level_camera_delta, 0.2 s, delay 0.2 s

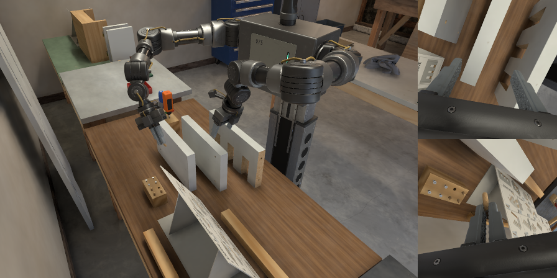R -193 696 943, 39 82 -42, 89 -45 -4, 6. L 45 656 962, -22 94 25, 74 0 67, 74. Base. Camera 937, -1 59 81, 100 1 0

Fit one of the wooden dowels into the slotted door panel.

R516468547524540468494 L498501504501499500500 B500500500
